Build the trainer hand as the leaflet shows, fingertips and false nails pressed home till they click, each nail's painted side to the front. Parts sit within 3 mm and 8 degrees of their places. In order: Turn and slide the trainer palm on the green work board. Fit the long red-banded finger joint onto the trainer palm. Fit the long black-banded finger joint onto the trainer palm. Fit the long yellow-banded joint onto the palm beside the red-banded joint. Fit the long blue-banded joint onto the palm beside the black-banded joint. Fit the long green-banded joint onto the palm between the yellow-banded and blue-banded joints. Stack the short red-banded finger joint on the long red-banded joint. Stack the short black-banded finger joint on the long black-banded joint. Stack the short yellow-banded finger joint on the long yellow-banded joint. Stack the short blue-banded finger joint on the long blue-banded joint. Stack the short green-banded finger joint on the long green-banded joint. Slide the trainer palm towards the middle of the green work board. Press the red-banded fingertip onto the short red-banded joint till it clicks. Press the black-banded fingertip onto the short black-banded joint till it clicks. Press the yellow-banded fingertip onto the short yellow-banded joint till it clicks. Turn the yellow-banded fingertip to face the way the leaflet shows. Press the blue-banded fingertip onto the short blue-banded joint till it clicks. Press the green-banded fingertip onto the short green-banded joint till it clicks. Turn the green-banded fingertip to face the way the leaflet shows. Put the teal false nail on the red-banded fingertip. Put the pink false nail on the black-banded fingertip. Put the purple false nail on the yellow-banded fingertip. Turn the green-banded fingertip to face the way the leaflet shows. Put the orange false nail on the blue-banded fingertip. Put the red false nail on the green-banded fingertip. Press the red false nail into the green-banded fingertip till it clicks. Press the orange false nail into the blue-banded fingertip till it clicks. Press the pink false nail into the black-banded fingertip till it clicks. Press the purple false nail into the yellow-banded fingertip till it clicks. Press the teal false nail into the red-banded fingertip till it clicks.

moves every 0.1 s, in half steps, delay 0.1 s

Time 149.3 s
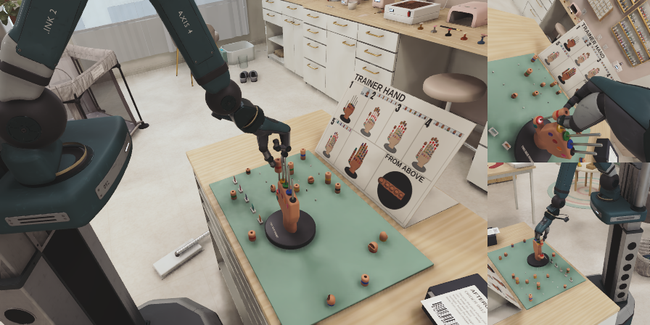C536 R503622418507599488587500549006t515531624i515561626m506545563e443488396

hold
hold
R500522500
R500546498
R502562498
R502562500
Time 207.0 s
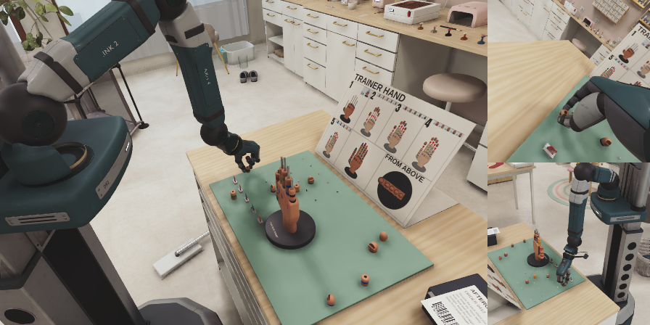C536 R481658466493599512585500553002t515533624i516558625m507544568e451518430

R507430417500516500500
R508428413500518500500
R508426411500518500500m500500497
R510426411498520500500
R510426411498520500500
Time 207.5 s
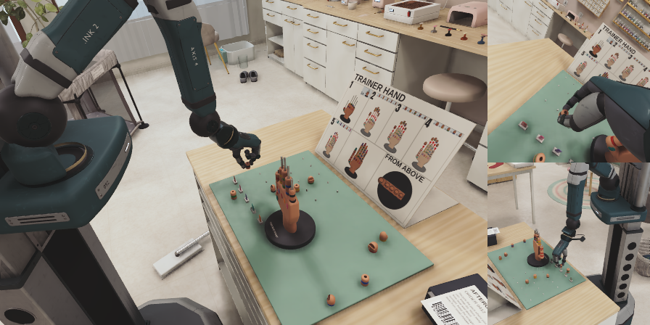C536 R482639445495599513592499539002t515533624i516558625m507544565e448499413

R510426411498522500500m500501498
R512426409500524500500
R514428408500524500500
R518430408498524502500
R524432408498526502500
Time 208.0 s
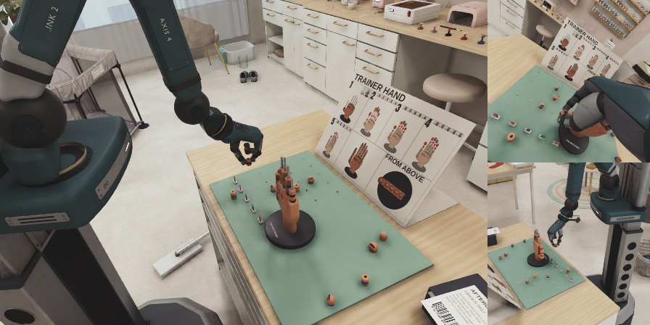C536 R485620422498599514598499520003t515533624i516558625m507545562e436483395

R536434406498528500500
R546442410498526500500
R565458420498524500500
R578476433498520500500
R582492447500516500500
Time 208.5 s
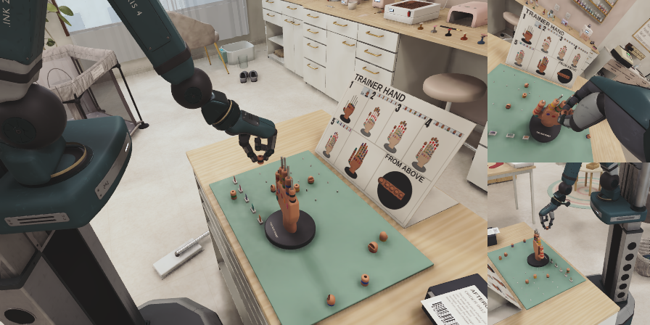C536 R496606402500599514600500498003t515533624i516558625m507545562e428477384

R571504458500512500500
R546520474
R521534486
R507526493
R502510496500500498500
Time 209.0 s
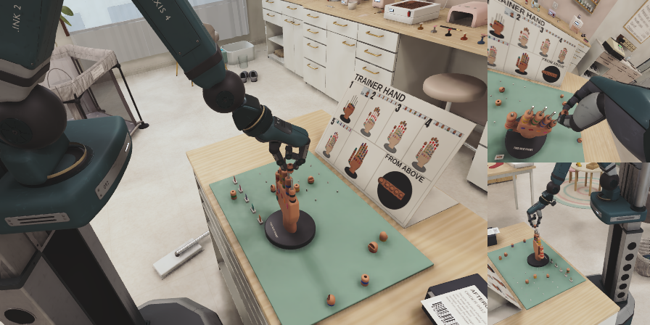C536 R509611395501599514600501491003t515533624i516558625m507545562e437482382

hold
hold
hold
R500508498
R500516498t502511497i501489497
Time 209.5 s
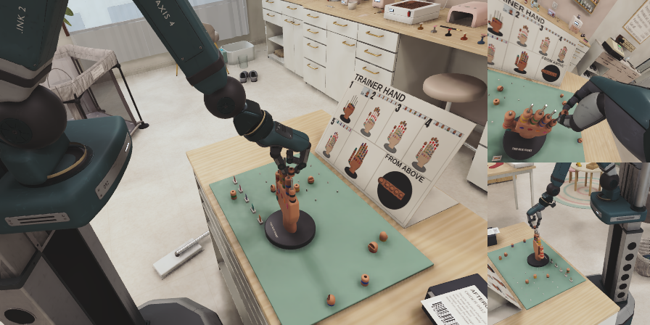C536 R509611394502599514600500491003t515533624i516558625m507545562e438482382

R500520500
R502518500
R500512500
hold
hold
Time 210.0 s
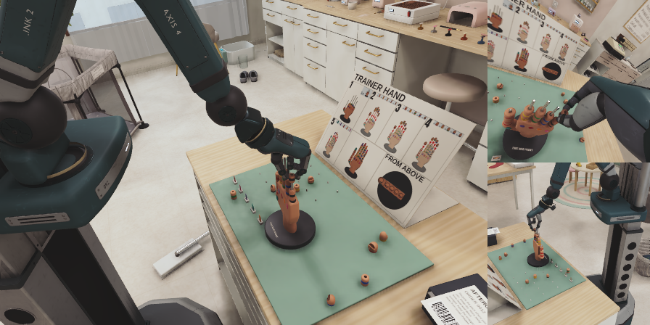C536 R509615394502599514600500491003t516533624i516558626m507545562e441484383

hold
R500512500
R500526500
R500528500
R500520498
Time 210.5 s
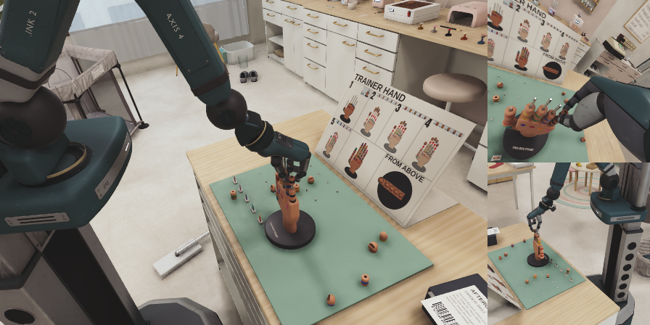C536 R509618394502599514600500491003t516534624i516558626m507545562e444487383

R500510498
R500504500
hold
hold
Rt500508498i501491497
